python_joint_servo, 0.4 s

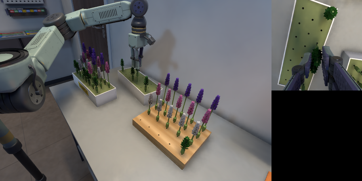R joints -59 106 74 100 71 102 34, 703 52 183, 0 0 -100, -98 -19 0, 20. Torso joints 613. Base. Camera 297 -447 461, 51 64 -56, 79 -61 2
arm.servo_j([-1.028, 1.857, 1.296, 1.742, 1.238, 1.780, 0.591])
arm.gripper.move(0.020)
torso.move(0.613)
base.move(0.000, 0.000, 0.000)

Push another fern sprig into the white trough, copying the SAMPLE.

arm.servo_j([-1.034, 1.836, 1.318, 1.766, 1.258, 1.757, 0.585])
arm.gripper.move(0.015)
